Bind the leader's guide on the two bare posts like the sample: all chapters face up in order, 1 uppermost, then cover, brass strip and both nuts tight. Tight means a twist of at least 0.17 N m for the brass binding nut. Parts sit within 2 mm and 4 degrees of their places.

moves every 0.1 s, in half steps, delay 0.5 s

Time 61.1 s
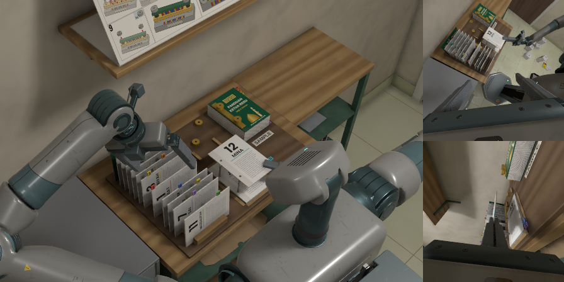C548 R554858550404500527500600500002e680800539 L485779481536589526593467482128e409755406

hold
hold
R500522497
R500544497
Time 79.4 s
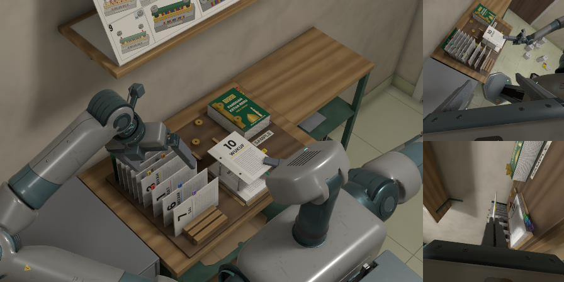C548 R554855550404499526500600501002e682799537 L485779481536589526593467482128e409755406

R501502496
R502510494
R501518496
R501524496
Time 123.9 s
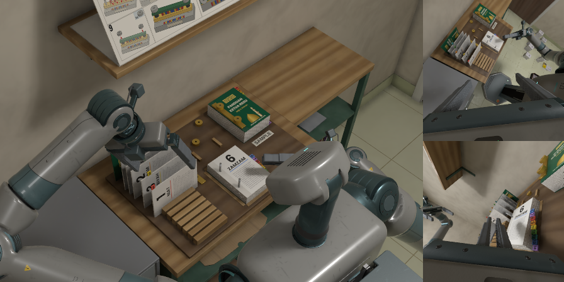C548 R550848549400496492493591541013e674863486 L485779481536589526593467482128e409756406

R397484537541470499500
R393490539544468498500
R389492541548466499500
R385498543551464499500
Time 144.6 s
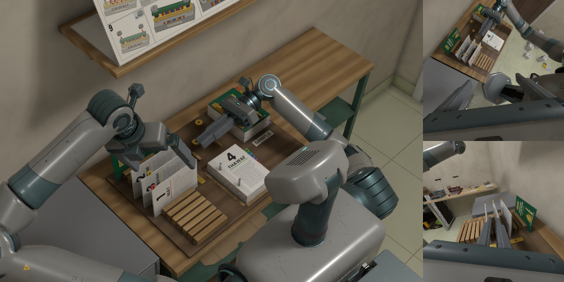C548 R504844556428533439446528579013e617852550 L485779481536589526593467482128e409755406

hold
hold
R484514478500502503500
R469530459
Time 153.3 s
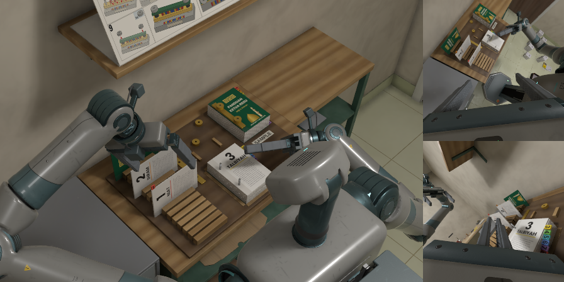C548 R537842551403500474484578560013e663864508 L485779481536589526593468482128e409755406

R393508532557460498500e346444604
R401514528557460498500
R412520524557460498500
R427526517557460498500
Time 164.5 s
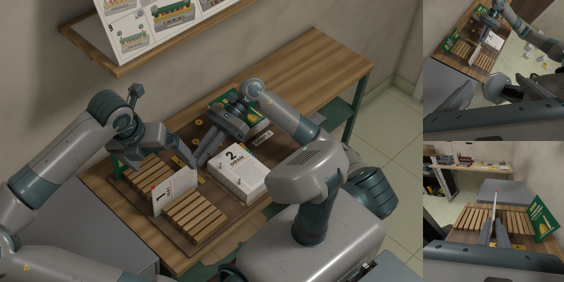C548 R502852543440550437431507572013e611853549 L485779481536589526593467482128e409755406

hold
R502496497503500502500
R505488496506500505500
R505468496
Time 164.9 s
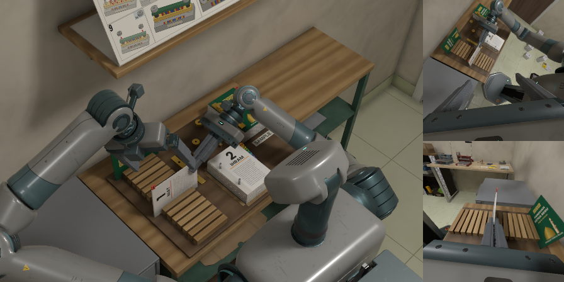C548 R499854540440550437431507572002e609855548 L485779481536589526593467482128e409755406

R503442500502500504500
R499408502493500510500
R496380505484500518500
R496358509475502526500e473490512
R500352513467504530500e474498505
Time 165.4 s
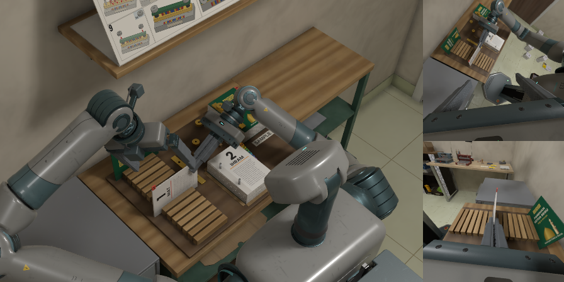C548 R499854540440550438431506572002e610855548 L485779481536589526593467482128e409755406

R503374520460514523500
R506408525452524511500
R517444528447532500500
R531466526444534498500
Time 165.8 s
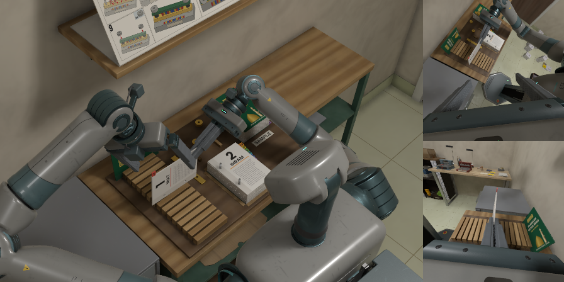C548 R499838540436544436431504572002e609852551 L485779481536589526593467482128e409755406

R546484522445536496500
R560500517445536496500
R573514513444534495500
R583528510444534495500
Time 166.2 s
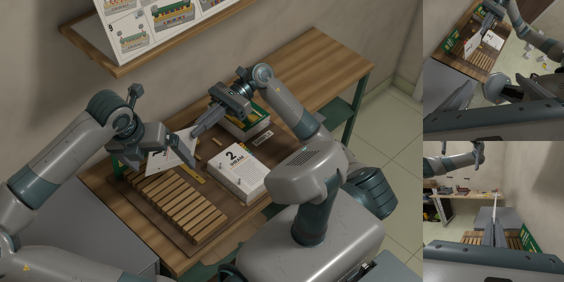C548 R499819544427521435437514576002e607852551 L485779481537589526593467482128e409755406

R590540508444534495500e616546390
R594550506445534496500
R599558502445534496500
R598564499445534496500
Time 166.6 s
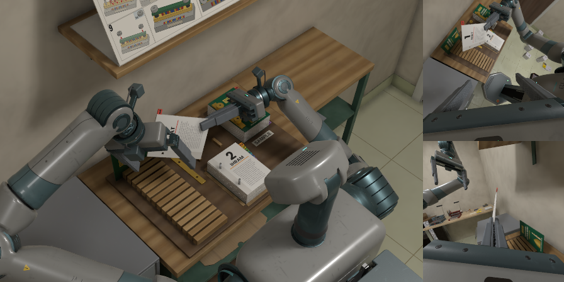C548 R507817548415504448454541579002e620858543 L485779481537589526593467482128e409755406

R600568498445534496500
R595572497445536496500
R590574498444536495500
R584576496445534493500
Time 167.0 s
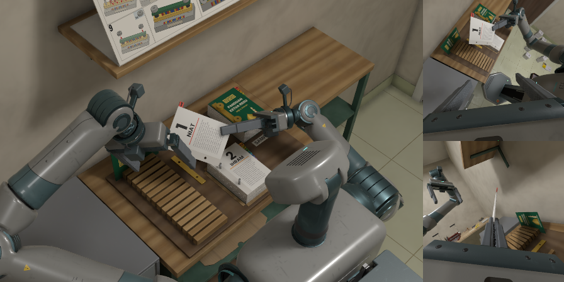C548 R522824550406493467471567569002e641866526 L485779481537589526593467482128e409755406

R574574496446534495500
R562572497446534495500
R547566498445536496500
R534560498448534496500
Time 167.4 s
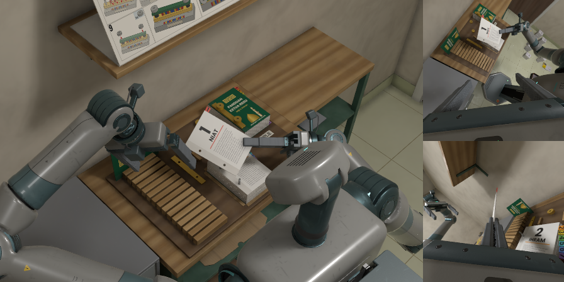C548 R538836550401489490486586548002e659869501 L485779481537589526593467482128e409755406

R520548497462524497500e530474460
R510534497e510492477
R504522498e494506488
R501512498
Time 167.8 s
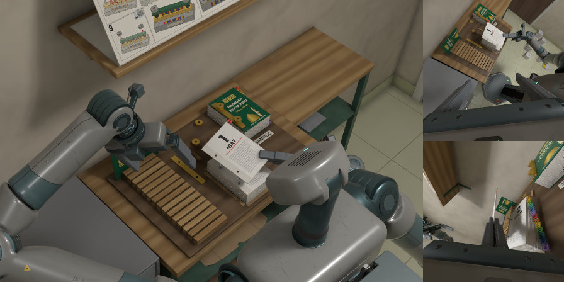C548 R551848550401493514496598520002e671866479 L485779481537589526593467482128e409755406

hold
hold
hold
R501504498
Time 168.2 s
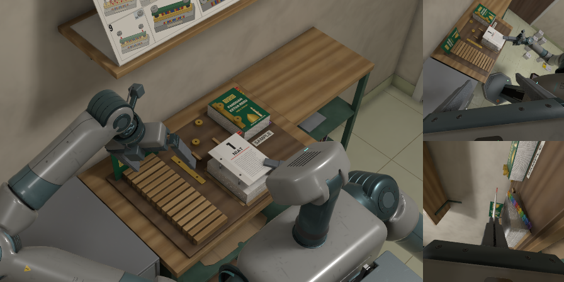C548 R554857550404500528499600500002e677861470 L485779481536589526593467482128e409755406

R500512500
R500520500
R498524499
R500518497
R500510497
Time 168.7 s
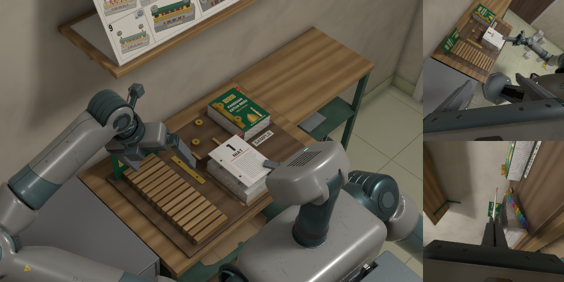C548 R554858550404500528500600499002e677862469 L485779481536589526593467482128e409755406

hold
hold
R501498498
hold
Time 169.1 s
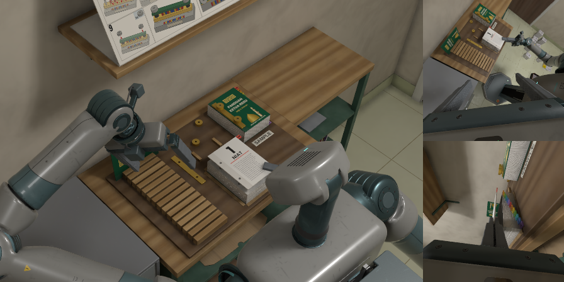C548 R554861550404500527500600500002e675864468 L485779481536589526593467482128e409755406

hold
R501498498500500500510
R501498498500500500507
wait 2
R504498498
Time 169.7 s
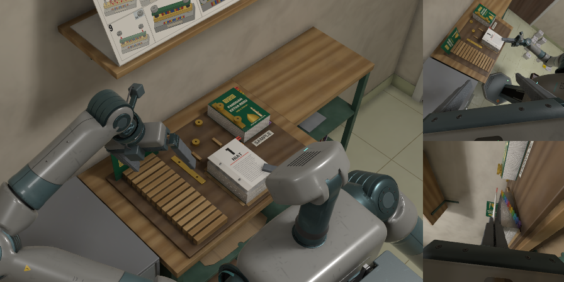C548 R554862550404500527500600500002e674865467 L485779481536589526593467482128e409755406

R520498493
R540498487502500501504
R559496482
R565490477504498501500
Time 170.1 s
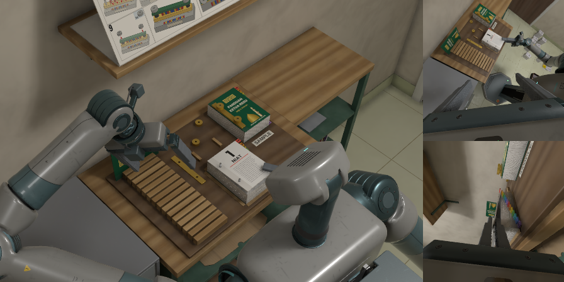C548 R554862550404500527500600499009e674864467 L485779481536589526593467482128e409755406

R541466479518486499500
R505440484536472499500
R464424495550460500500
R435424506556456499500
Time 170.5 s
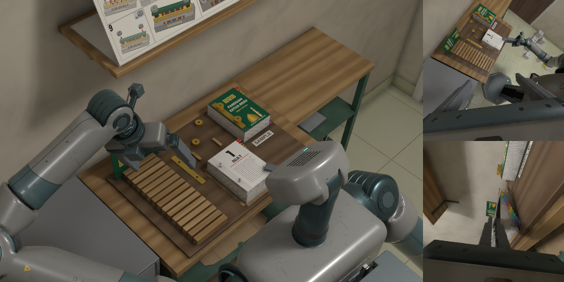C548 R556862550404500527500600499012e675864465 L485779481536589526593467482128e409755406

R411428521557456498500
R397434530557456498500
R388442538554458498500e444480713
R383450542551460499500e449446720
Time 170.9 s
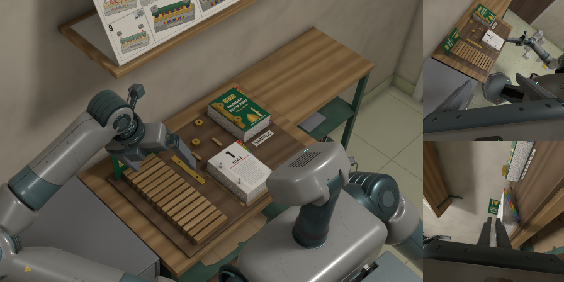C548 R564858546402498521500600508013e676862461 L485779480536589526593467482128e409755406

R387460543546464499500e447426709
R393470545543468500500e424440676
R397478543540472497500e397464643
R396482544540472497500e373482622
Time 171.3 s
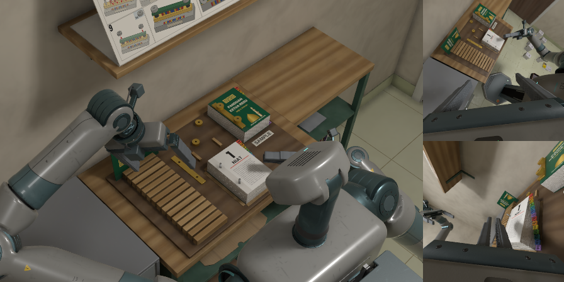C548 R551846549400496494494592539013e670865488 L485779481536589526593467482128e409755406

R393484545540472497500
R389488547541470499500
R385494549541470499500
R381500551546468499500
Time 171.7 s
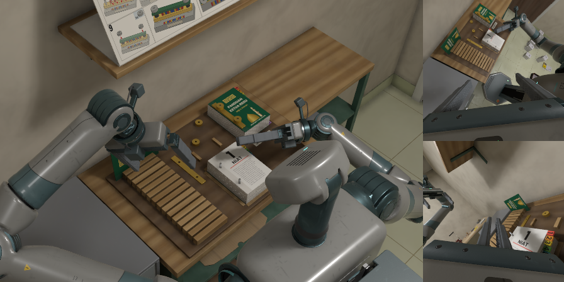C548 R531839557404500471482578560013e660857523 L485779481536589526593468482128e409755406

R377508553550464497500
R375514553555460497500
R381526551558458496500
R393536545560458497500
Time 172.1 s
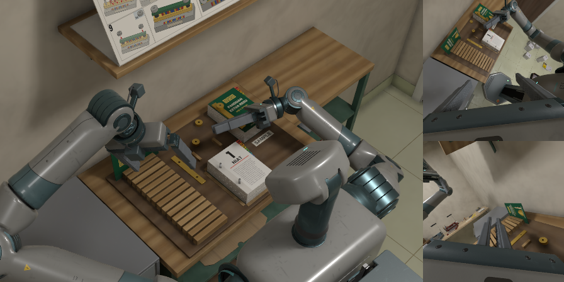C548 R513836564411509456471562573013e637854542 L485779481536589526593468482128e409755406

R413550532560458497500
R436552522554462498500
R463540512537474498500
hold
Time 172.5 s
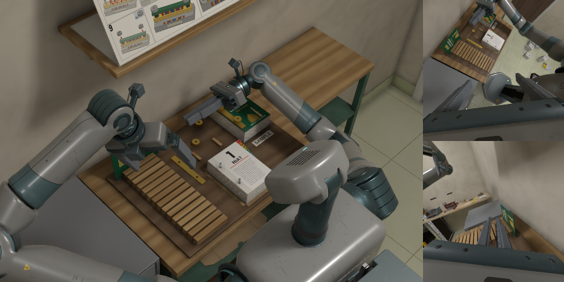C548 R493838574421523443454541579013e606844556 L485779481536589526593468482128e409755406

R497506500508496499500
hold
hold
R499500494
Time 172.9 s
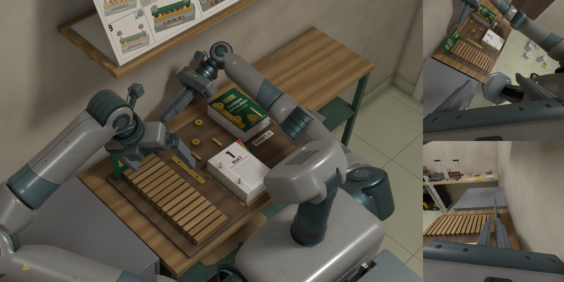C548 R476845580437544436435516574013e578828562 L485779481536589526593467482128e409755406

R485514476500502500500
R471530458502502501500
R463536449
R465530456
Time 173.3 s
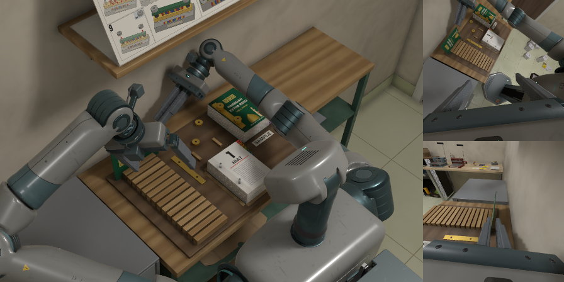C548 R474848581441550436431510571013e573824563 L485779481536589526593467482128e409755406

R477516470
R489508484500500500487
hold
hold
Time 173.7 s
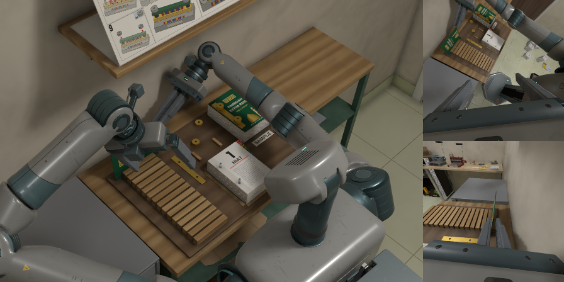C548 R472850578441550437431510572013e573826562 L485779481536589526593467482128e409755406

R503498500
hold
R504496498504502505500
R506488495507502508500
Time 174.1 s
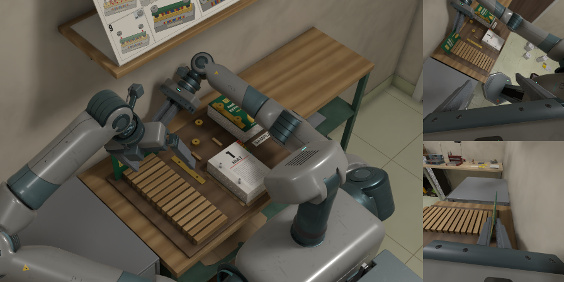C548 R467854573441550437431509572011e572830559 L485779481537589526593467482128e409755406

R505468496
R503440500
R500406500493500510500
R500378500484502518500
R503358502475502526500
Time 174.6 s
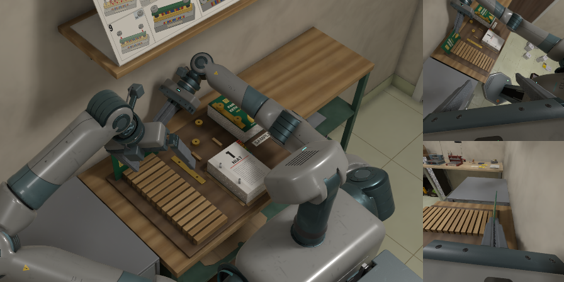C548 R468854573441550437431509572002e572830559 L485779481536589526593467482128e409755406

R508352506470504530500e492488504
R512370511460514523500
R516402515452526511500
R536436512443534502500
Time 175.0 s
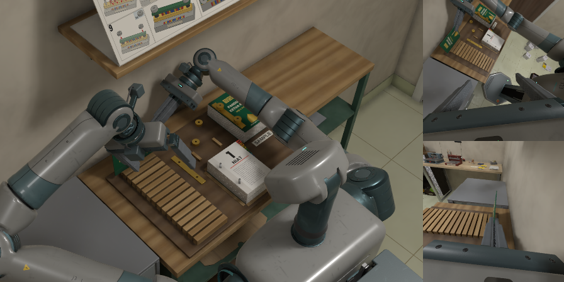C548 R468847573439549438431505572002e574829561 L485779481536589526593467482128e409755406

R560460503440538497500
R590484488440538497500
R611500476440538497500
R628518464441536498500
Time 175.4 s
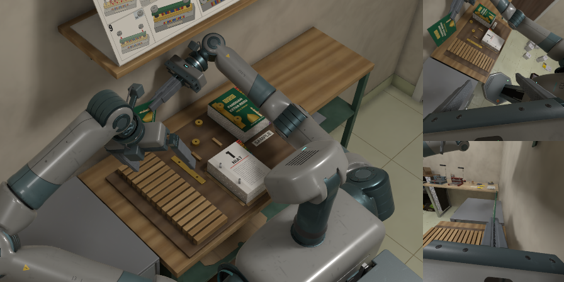C548 R468823574431530434433507574002e575827562 L485779481536589526593467482128e409755406

R635530457442534497500
R636540453445532496500
R633546453450528497500
R626550453454526498500
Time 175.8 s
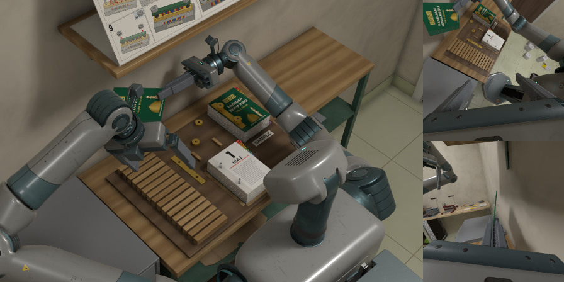C548 R476815575418510444450533580002e590839559 L485779481537589526593467482128e409755406

R621552453457526497500
R617556455458526496500
R614558456458526496500e620522365
R614562456457526497500e589542339
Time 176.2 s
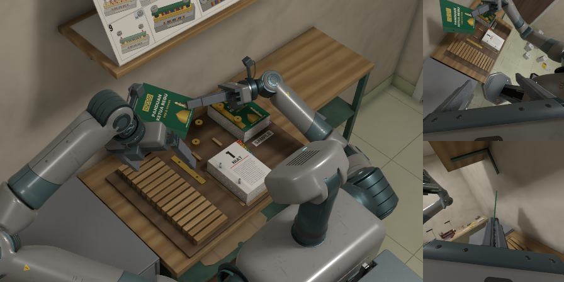C548 R498820570407496462468560573002e622855546 L485779481537589526593467482128e409755406

R615568454454528498500e578540321
R615574457450532497500e580520318
R610578458446534495500e584492326
R598580464444536495500e580474342
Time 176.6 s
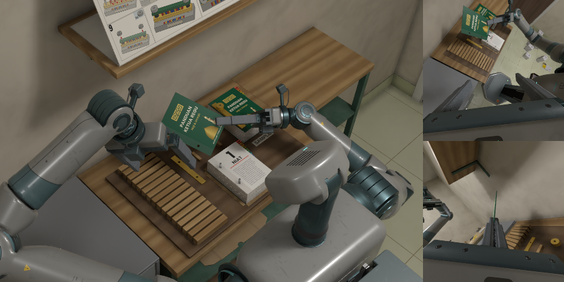C548 R519828562403491480480578559002e650859527 L485779481537589526593467482128e409755406

R575578471442538494500
R552570481448534496500
R528554489464524498500
R512538494
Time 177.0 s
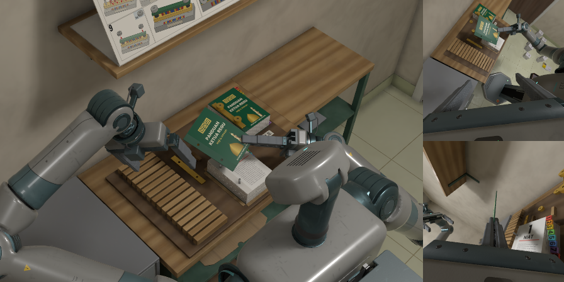C548 R538839555401490499490592538002e667864500 L485779481537589526593467482128e409755406

R502522497
hold
hold
R501500498
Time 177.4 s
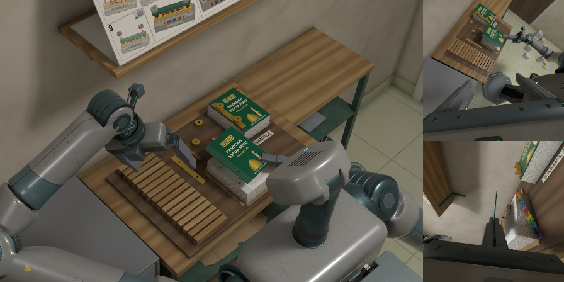C548 R552852550403497522499600507002e680858477 L485779480537589526593467482128e409755406

hold
hold
hold
R501502498500498500500
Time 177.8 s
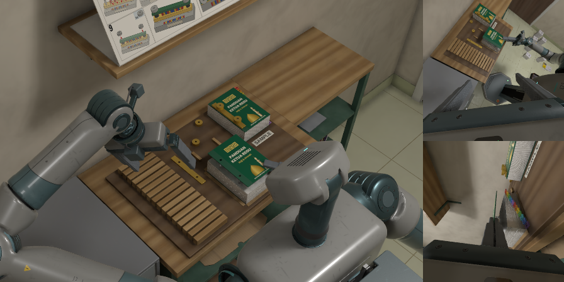C548 R554858550404499528499600499002e681858473 L485779481536589526593467482128e409755406

R503508500
R502516501501498498500
R501522498
R500516497
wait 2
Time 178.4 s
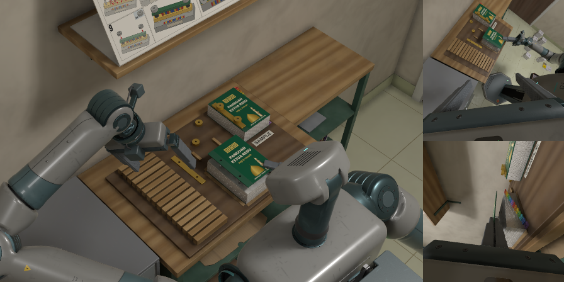C548 R554858550404499527499600499002e680858473 L485779481536589526593467482128e409755406

hold
R501496498500500500510
R501494498500500500508
hold
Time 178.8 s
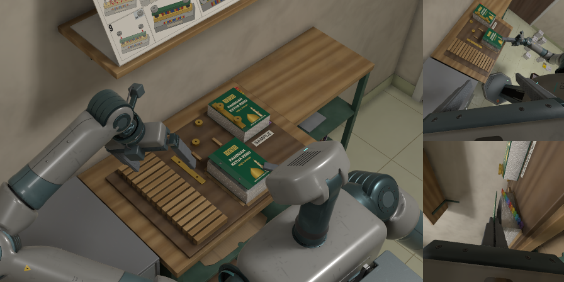C548 R554861550404500527500600500002e679860472 L485779481536589526593467482128e409755406

R504496498
R519498494
R540496487500500500503
R559496482
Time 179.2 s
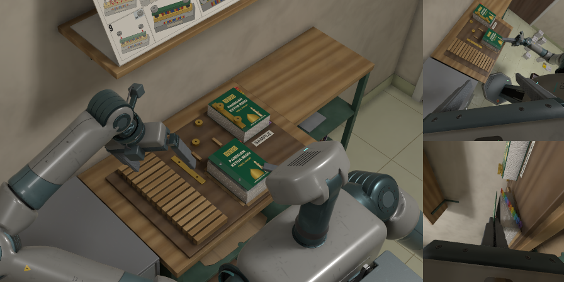C548 R554862550404500527500600500012e679860472 L485779481536589526593467482128e409755406

R570490478501498498500
R564480481504488481500
R551470486506478462521e595374577
R519464492511468446500e598342645
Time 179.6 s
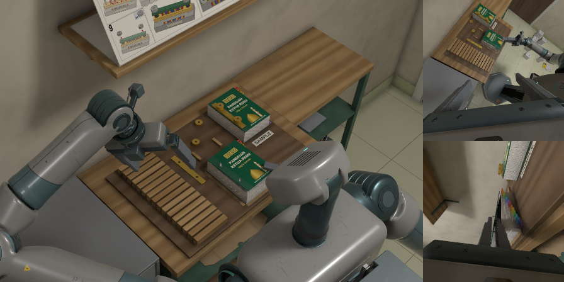C548 R555861550404500527500600500010e679859471 L485779481536589526593467482128e409755406

R488468499512466441500e569344678
R456472505512466441500e529358703
R436476509512470444500e491374714
R432480511511476453500e467402693
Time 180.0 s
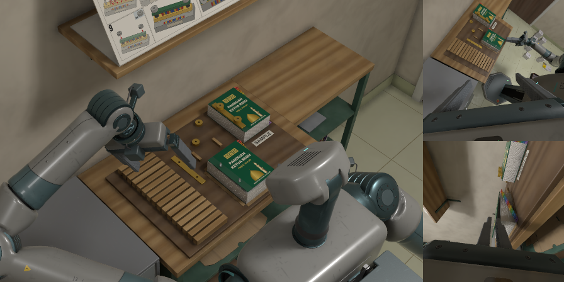C548 R565860547403503525503600500013e684854464 L485779480537589526593467482128e409755406

R437486510508482463500e452430659
R447492507506486472500e451442628
R451492505507488475500e445436619
R451492505507488478500e441404621
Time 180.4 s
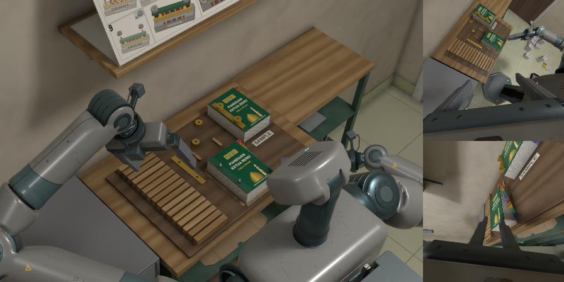C548 R566855547406533508534594510034e697828491 L486779481536589526593467482128e409756406

R460494507506490479500e443404605
R470496507504494485500e456438572
R480498503503496490500e467486540
R484498501503496492500e473516525
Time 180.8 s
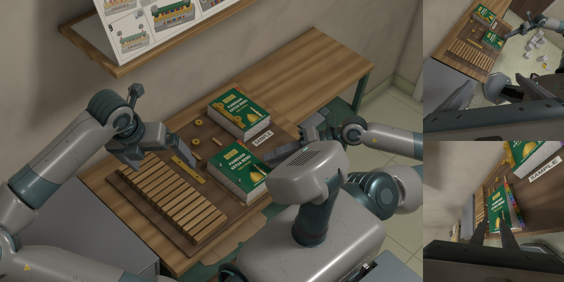C548 R554852549416555499553582520034e691814520 L485779481536589526593467482128e409755406

R486498499502496494500e476532519
R484498501502496494500
R483498500502496494500
R482496501502496494500
